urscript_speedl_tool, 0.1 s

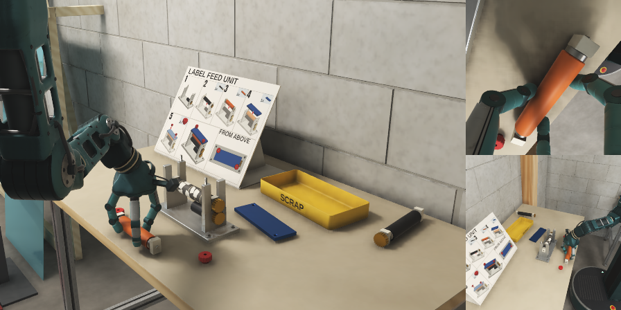R -209 528 1007, -1 100 -1, -78 -1 -63, 56, tips 0 -19 154, 39 23 152, -39 23 153. Base. Camera 552, 0 33 94, 100 0 0

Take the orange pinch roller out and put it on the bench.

speedl(in_tool([-0.009, 0.005, 0.005, 0.00, 0.00, 0.00]), a=5)
rq_move(184)
set_thumb([0.000, 0.000, 0.000])
set_index([0.000, 0.000, 0.000])
set_middle([0.000, 0.000, 0.000])
set_base([0.000, 0.000, 0.00])
